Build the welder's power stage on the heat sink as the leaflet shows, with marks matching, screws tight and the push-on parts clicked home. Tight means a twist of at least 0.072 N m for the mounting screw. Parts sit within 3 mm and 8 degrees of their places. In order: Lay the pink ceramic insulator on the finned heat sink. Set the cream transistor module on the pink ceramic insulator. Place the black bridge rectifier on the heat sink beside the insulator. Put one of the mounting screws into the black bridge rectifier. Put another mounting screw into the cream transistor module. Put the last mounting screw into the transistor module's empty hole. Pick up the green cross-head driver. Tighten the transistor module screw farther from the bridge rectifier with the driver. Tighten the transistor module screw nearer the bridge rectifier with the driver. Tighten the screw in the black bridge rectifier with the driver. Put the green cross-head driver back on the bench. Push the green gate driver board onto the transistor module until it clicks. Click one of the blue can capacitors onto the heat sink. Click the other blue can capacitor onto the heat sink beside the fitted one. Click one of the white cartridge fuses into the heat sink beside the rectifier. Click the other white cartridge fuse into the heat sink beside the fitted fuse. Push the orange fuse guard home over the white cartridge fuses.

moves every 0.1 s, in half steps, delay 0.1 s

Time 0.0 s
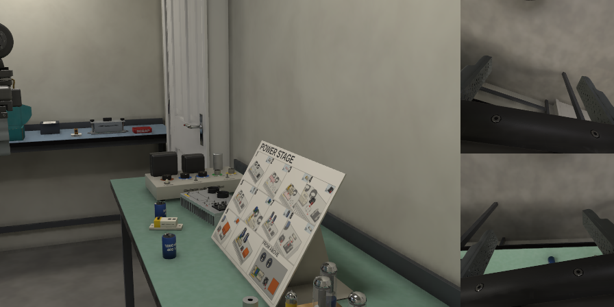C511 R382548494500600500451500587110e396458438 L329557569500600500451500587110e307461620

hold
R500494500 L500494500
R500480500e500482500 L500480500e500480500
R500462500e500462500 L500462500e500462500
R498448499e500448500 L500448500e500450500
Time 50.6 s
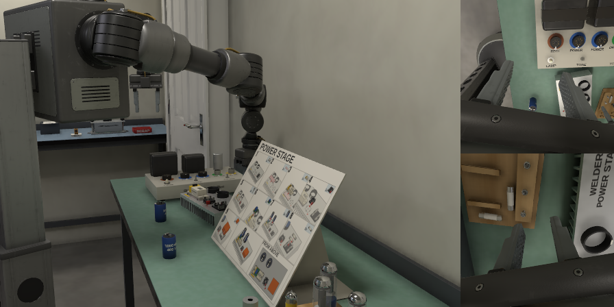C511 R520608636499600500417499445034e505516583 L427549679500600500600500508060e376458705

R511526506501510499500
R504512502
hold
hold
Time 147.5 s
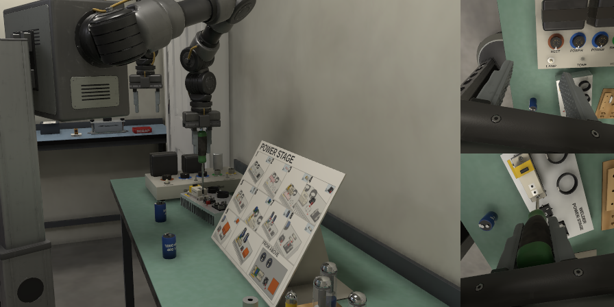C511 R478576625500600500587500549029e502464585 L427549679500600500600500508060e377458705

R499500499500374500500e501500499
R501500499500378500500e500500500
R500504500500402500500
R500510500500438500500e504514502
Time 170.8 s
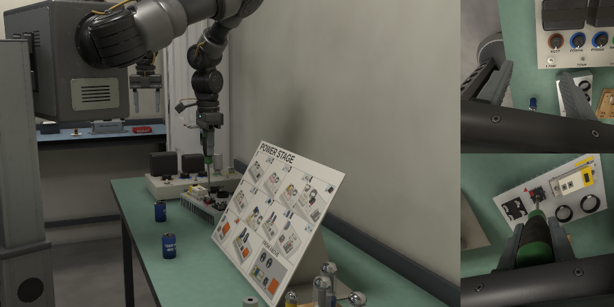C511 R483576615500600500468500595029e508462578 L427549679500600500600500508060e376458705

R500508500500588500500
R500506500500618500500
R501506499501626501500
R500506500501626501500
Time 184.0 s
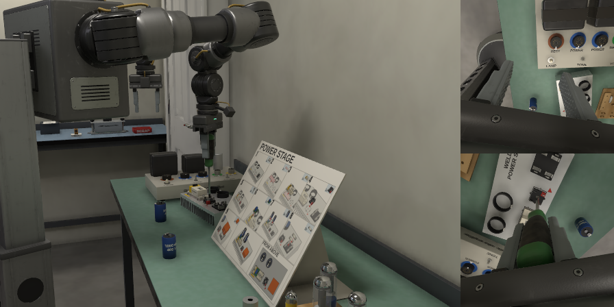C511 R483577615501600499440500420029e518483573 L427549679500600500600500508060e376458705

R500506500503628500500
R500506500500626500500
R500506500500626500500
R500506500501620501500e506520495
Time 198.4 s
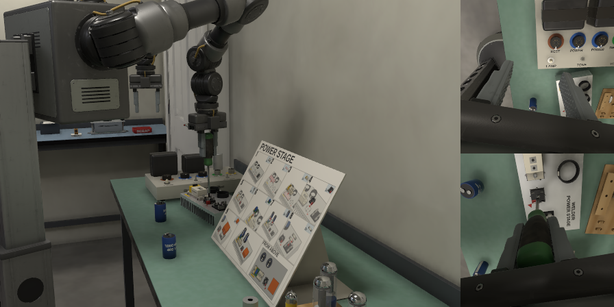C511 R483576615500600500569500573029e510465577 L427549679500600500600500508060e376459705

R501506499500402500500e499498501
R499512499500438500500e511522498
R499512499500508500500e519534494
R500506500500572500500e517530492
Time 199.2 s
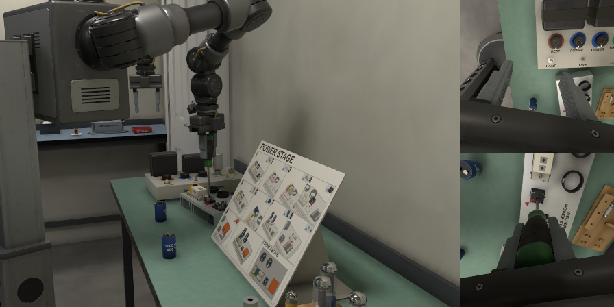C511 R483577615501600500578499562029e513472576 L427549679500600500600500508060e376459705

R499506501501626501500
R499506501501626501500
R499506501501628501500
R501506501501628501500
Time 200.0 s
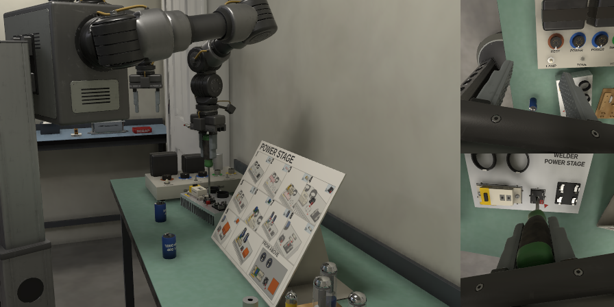C511 R483577615501600500564499424029e516479574 L427549679500600500600500508060e376459705

R500506500501628501500
R501506501501626501500
R501506501501626501500e509522495
R500506500501626501500
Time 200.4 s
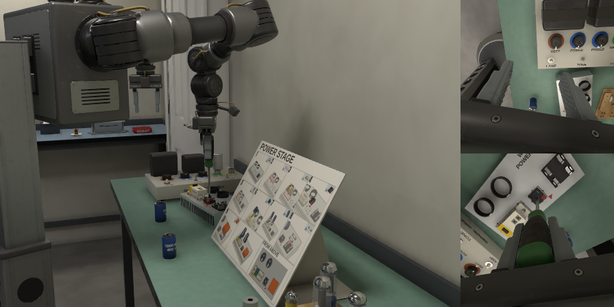C511 R483577615501600499478500403029e517482573 L427549679500600500600500508060e376459705

R500506500501628501500e503506497
R500506500501626501500e500498497
R500506500501628501500
R500506500501626499500
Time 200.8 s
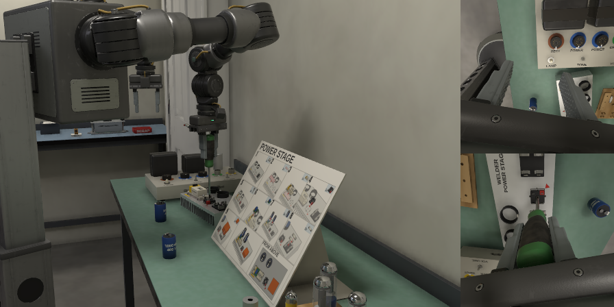C511 R484577615500600499413500450029e518482573 L427549679500600500600500508060e376459705

R500506500501626501500e504512496
R501506499501620501500
R500506500503582500500
R500506500
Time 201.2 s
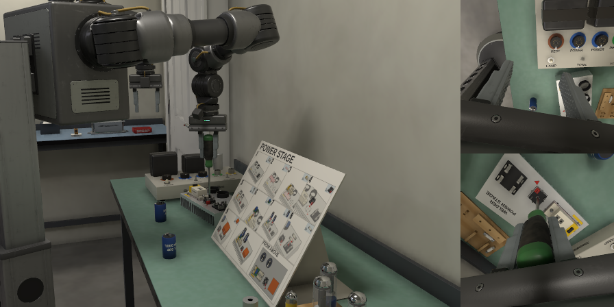C511 R483577615500600500404500527029e518484572 L427549679500600500600500508060e376459705

R500506500500510500500
hold
hold
R500498500500482500500
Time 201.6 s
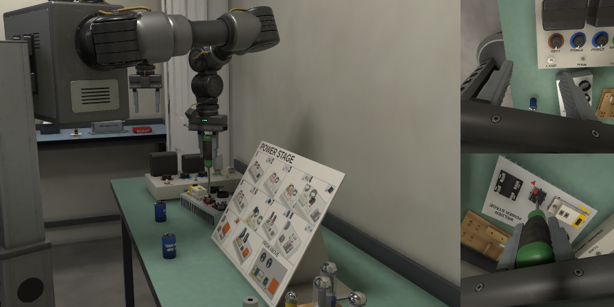C511 R483577615500600500406500535029e518485572 L427549679500600500600500508060e376459705

R500492500500458500500
R501490501500422500500e496474501
R500492500500396500500e494470503
R499496501500380500500e494478505
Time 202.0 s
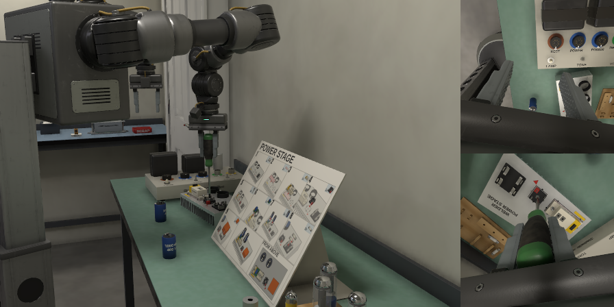C511 R484577615500600500400500509029e518483572 L427549679500600500600500508060e376459705

R499498501500376500500
R500502500500374500500e494482505
R501502499500374500500
R500498500500374500500
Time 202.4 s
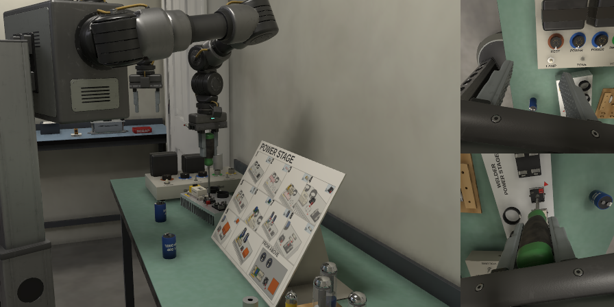C511 R483577615500600500432500427029e517478573 L427549679500600500600500508060e376458705

R499498501500376500500e490476507
R497498500500374500500
R497498500500374500500
R497500500500374500500e490478507
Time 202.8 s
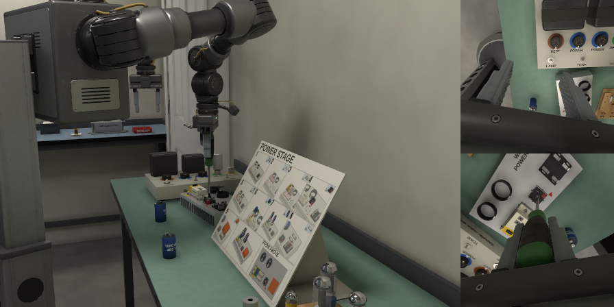C511 R483576615500600500509500400029e515474574 L427549679500600500600500508060e376458705

R500500500500374500500
R500500500500374500500
R499500499500374500500e488476505
R499498499500374500500
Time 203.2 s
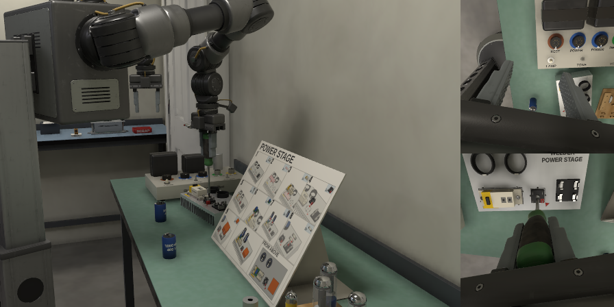C511 R483576615500600500580500440029e512470576 L427549679500600500600500508060e376459705

R499498499500376500500
R499498499500374500500
R500500497500374500500e487478506
R501500499500374500500
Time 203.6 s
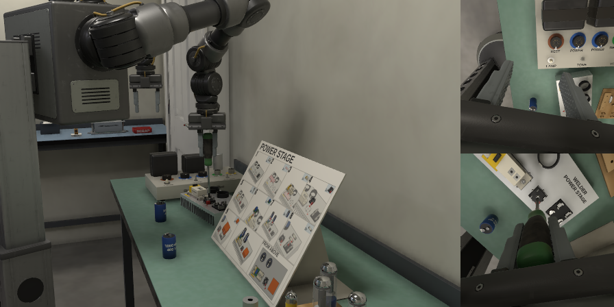C511 R483576615500600500598500518029e510466577 L427549679500600500600500508060e376459705

R501498499500374500500e500498500
R499500499500374500500
R500500500500378500500e503502497
R501506499500402500500e504510499
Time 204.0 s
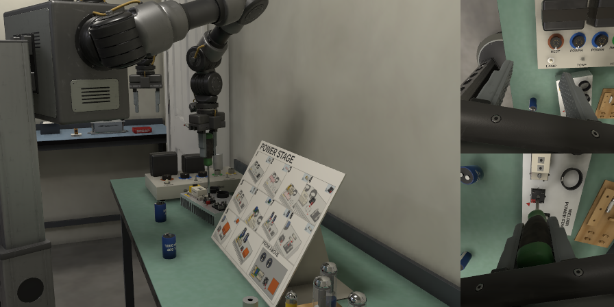C511 R483576615500600500561500579029e510465577 L427549679500600500600500508060e376458705

R501510499500438500500
R500510500500510500500
R500506500500576500500
R499506501500618500500
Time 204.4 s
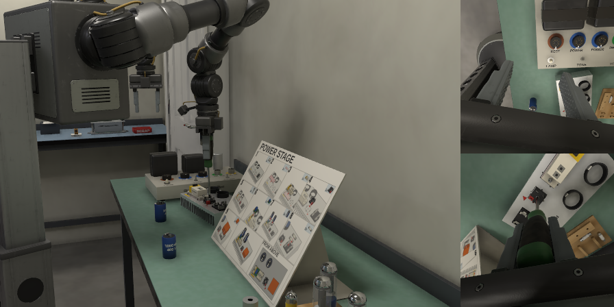C511 R483577615500600500531500595029e511468577 L427549679500600500600500508060e376458705

R500506500501630501500
R500506500501632501500
R500506500501632501500e512522492
R499506501501632501500
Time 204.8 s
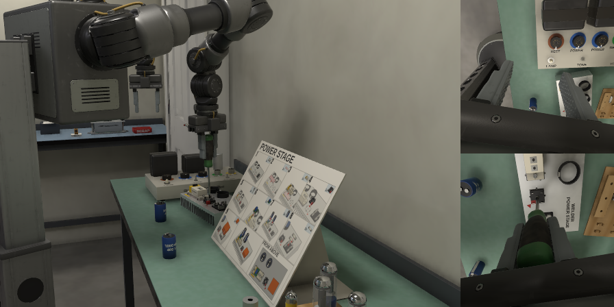C511 R483577615501600500587499550029e513472576 L427549679500600500600500508060e376459705

R499506501501632501500
R499506501500634500500
R500506500501632501500
R500506500501632501500e512526492
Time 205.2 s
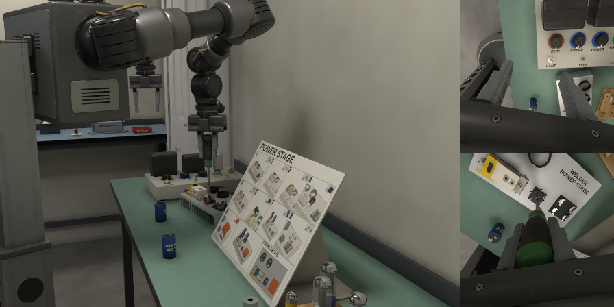C511 R483578615501600500590499457029e515477575 L427549679500600500600500508060e376459705

R500506500501632501500
R501506501501632501500e506516497
R500506500501632501500e504510496
R500506500501632501500
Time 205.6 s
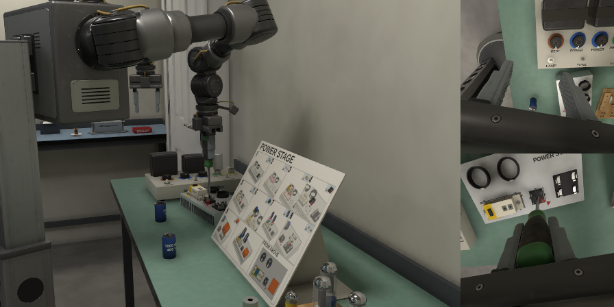C511 R483578615501600500527500404029e517479574 L427549679500600500600500508060e376458705

R500506500501632501500
R501506501501634501500
R501506501501626501500
R500506500501586501500
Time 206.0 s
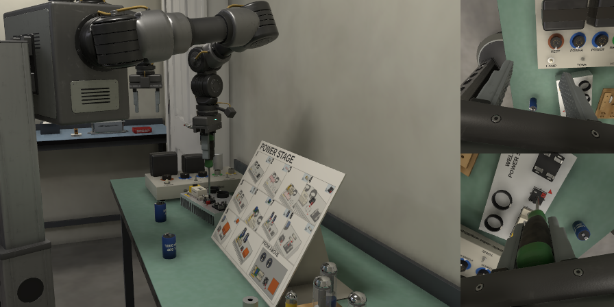C511 R483578615501600499445500416029e518484573 L427549679500600500600500508060e376459705

hold
R500506500501514501500
Re501498499
hold
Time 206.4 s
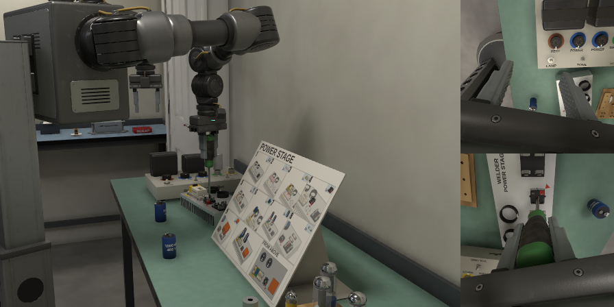C511 R484578615500600500426500433029e518484572 L427549679500600500600500508060e376459705

hold
hold
R499502501500488500500 L511510479493494501494
R499494501503474500500 L522522456484484503500
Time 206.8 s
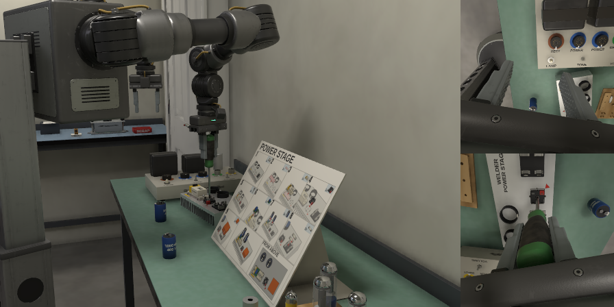C511 R484578615500600500426500433029e518484572 L427549679500600500600500508060e377459705

R499474501508468500500 L536538424469472507500
R496454504515468502500 L547546403453460508500
R484446506527460503500 L552550388440450505500
R467450508537448505500 L557550384432442502500e497604524
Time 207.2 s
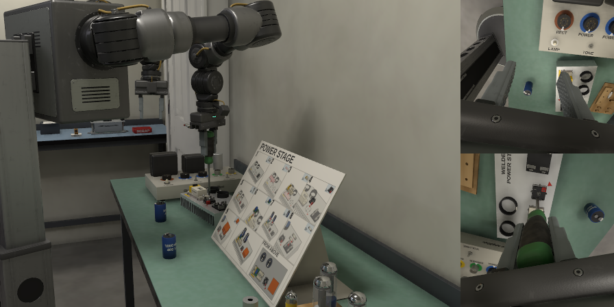C511 R483574616500600504439503421029e519480570 L433555667498598482597506524054e383466706

R448474512542438511500 L558548385432440497500
R437498511546432515500 L561548388434442492500
R433520509546430521500 L559546398444450489500
R436530507544430525500 L553546412455462489500
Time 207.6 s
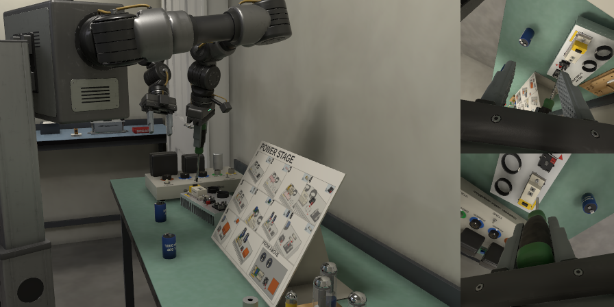C511 R473568618484594531477527406029e528487555 L445566642516579441580525554054e381493710

R442542504541430530500e527610419 L539540433474476492500
R446548500538432533500e513604434 L525534453488488495500
R459550499531444528500 L513520475
R472544499522460521500
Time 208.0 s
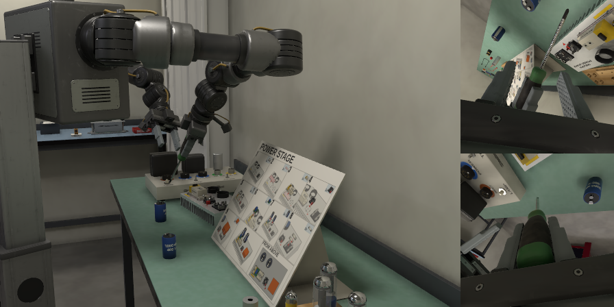C511 R462576618451578539512550414029e531506543 L453573630528568432573531561054e383506709

R487530501511478512500
hold
R497502500 L497500500
hold
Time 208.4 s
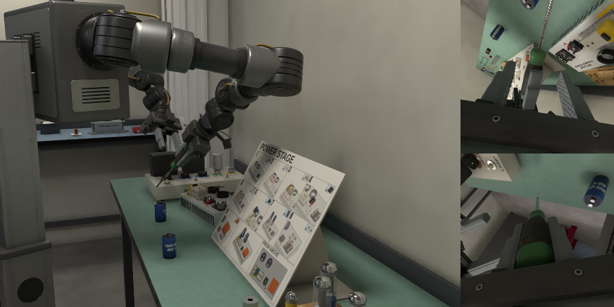C511 R460581618440572536519557420029e531511542 L453574630528568432573531561054e383506709

hold
L506514486499500499500
L511528474
L516540458499498499500e532532485
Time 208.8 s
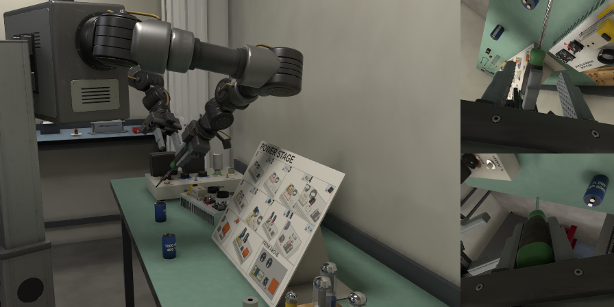C511 R459581618440572536519557420029e531511542 L453575628528567431573531560054e384508708

L519542456
L518540457
L514534465
L508520479
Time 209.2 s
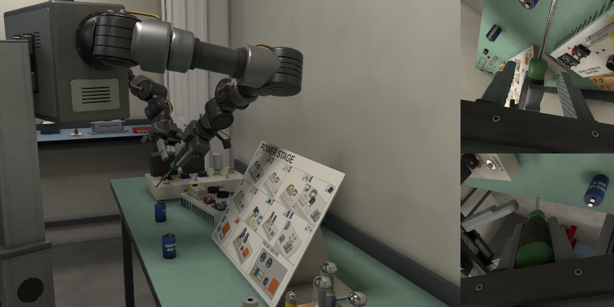C511 R459581618440572536519557420029e531511542 L457583620529567431573531561054e391515704

hold
hold
L497500500500500500460
L500500500500500500460
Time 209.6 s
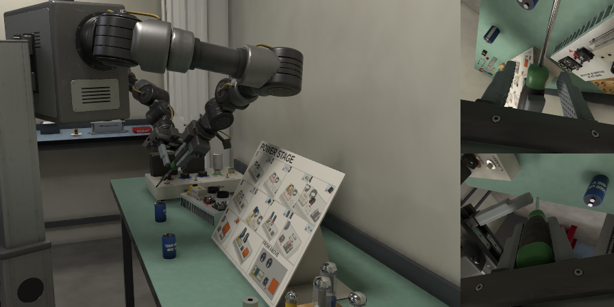C511 R459581618440572536519556420029e531511542 L457585619529567432573531561054e392516704

L500500500500500500460
L500498500500500500460
L500498500500500500468
hold
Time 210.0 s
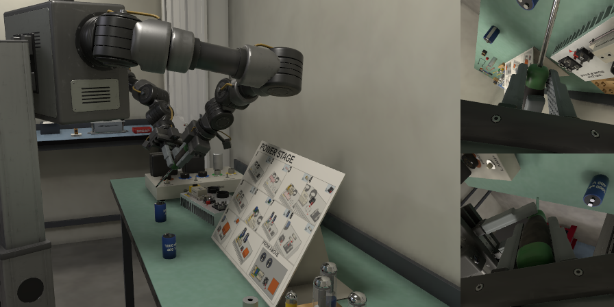C511 R459581618440572536519557420029e531511542 L457585619529567432573531561026e392516704

hold
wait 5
R500500500500500500525
hold
hold
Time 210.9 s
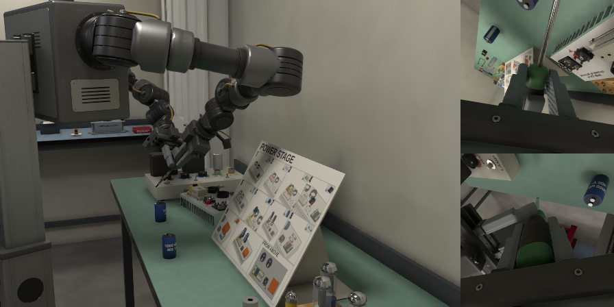C511 R459581618440572536519557420042e531511542 L457585619529567432573531561025e392515704

hold
hold
hold
R504494496
R515482489
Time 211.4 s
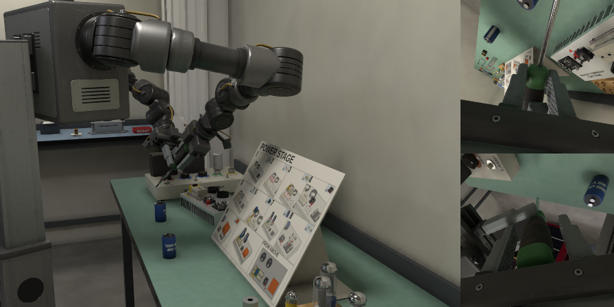C511 R459581618440572536519557420054e531511542 L457585619529567432573531561025e392515704

R526468484
R531462480
R535458479
R535456476
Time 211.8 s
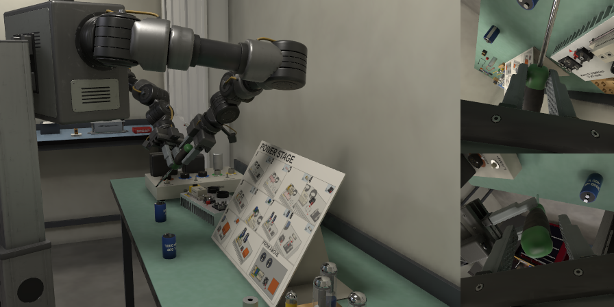C511 R465574615440572536519557420054e533505536 L457585619529567432573531561025e392515704

R545450473499502499506
R556446463495506494500
R569446451487516485500 L497488503501504499500
R580452439477528475500e506418446 L497466508503508500500
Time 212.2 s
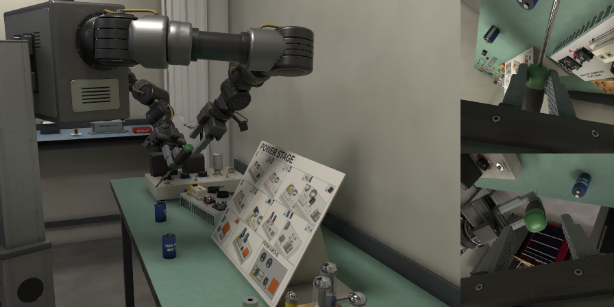C511 R476564608445575537517553417060e535496526 L457584619529567431573530561025e392515704

R587460429469538466500e501408456 L494446529508516500500
R592466425462544461500e496406474 L490436560513526502500
R592468422457548461500e490402492 L487442593517534501500
R590470421454548464500 L484458614517540501500
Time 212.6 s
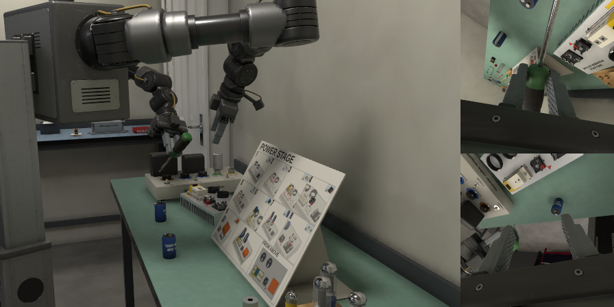C511 R493557594474592529502530405060e535479519 L456574629519572433582526551025e392501706

R589468422454546467500 L484476625520544498500
R585466424456542472500e479420516 L484486628521548497500e522418491
R573470431466532480500e478426509 L484494628524552497500
R557476446475522487500e480440502 L485496630526554493500
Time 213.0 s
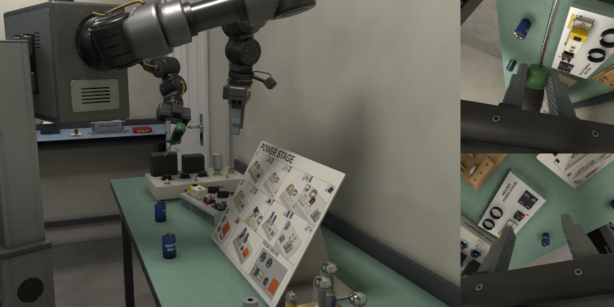C511 R507551582495599509481508402060e532467521 L453570650503579439593520531025e393490707

R536486465485512492500e487462501 L485500630526556490500
R516494482 L486500631526560487500e540448472
L488500635525562486500e535466476
L488502635525562483500e522486486
